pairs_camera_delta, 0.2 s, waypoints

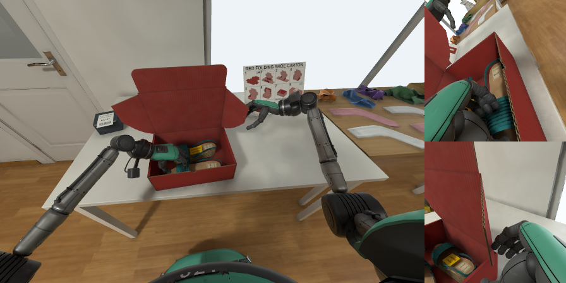R 132 -81 586, -65 64 40, -51 -76 40, 47, tips 15 16 124, 20 78 125, 4 78 125, -12 78 122, -27 80 109. L -145 108 582, 10 65 76, -93 33 -15, 45, tips 15 -16 124, 21 -76 125, 4 -77 125, -13 -78 122, -28 -80 109. Base. Head -9 43. Camera 1352, 1 -69 -73

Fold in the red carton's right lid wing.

R: position x=-43 y=+16 z=-14 rotation rx=+5.4 ry=+3.4 rz=+6.7 grip=-1 thumb thumb_x=-1 thumb_y=+0 thumb_z=+0 index index_x=+1 index_y=-1 index_z=+1 ring ring_x=+0 ring_y=+0 ring_z=+0 little little_x=+0 little_y=+0 little_z=+0 | L: position x=-1 y=+8 z=+7 rotation rx=-0.8 ry=-1.1 rz=+0.9 grip=+4 thumb thumb_x=+0 thumb_y=+0 thumb_z=+0 index index_x=+0 index_y=-6 index_z=+1 middle middle_x=+0 middle_y=+0 middle_z=+0 ring ring_x=+0 ring_y=+0 ring_z=+0 little little_x=+0 little_y=+0 little_z=+0 | base forward=+0 left=+0 turn_left=+0.0
